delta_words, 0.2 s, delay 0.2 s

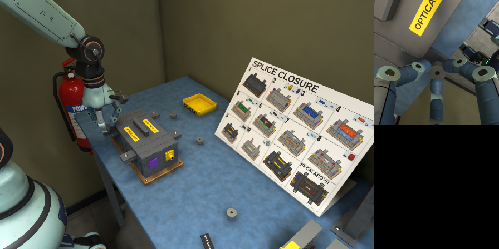R -271 466 626, 0 100 0, -77 0 -64, 20, tips 0 -17 147, 16 9 146, -15 9 146. Base. Camera 581, -1 60 80, 100 2 0

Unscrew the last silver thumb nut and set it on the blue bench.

R up 2 near 1 cw 36 open 9t500495500i504502500m497502500 B500500500
